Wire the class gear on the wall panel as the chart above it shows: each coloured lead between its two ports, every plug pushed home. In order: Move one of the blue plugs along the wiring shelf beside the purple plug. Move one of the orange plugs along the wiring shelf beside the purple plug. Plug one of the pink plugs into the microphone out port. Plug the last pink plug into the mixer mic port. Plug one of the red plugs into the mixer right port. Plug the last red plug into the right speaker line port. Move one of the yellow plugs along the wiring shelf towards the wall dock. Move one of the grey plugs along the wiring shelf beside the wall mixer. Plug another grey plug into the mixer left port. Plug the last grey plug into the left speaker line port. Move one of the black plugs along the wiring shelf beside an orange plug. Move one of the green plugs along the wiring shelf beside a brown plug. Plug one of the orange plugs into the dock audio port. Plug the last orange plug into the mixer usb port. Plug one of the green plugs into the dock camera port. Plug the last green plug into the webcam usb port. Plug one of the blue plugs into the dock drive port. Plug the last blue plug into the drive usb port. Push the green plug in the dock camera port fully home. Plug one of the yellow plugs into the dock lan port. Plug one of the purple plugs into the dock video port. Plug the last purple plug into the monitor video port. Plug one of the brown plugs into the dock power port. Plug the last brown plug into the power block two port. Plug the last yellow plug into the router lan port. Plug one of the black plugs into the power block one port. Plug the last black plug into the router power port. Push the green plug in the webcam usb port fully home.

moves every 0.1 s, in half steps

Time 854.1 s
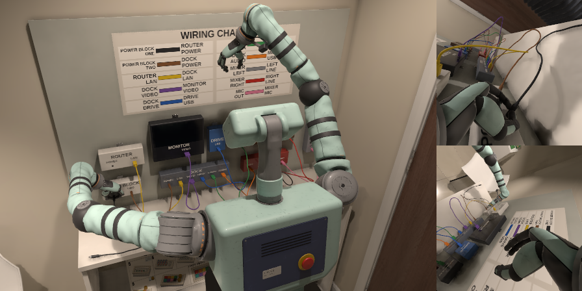C529 R514576529512584553402519494031t513517605i517561605m504561605e578585489 L396708512489595531406500465000t514470591i516453592m506462552e410658428

L505494504
L503494505
L501492504
L499492503
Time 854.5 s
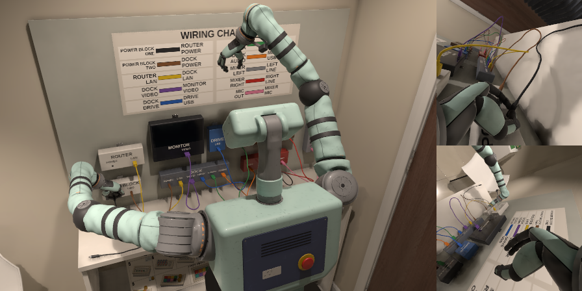C529 R514576529512584553402519494031t513517605i517561605m504561605e578585489 L397708512489595531406500465000t515470591i516453592m506462552e410658429

L502496499
L502498499
hold
hold
hold
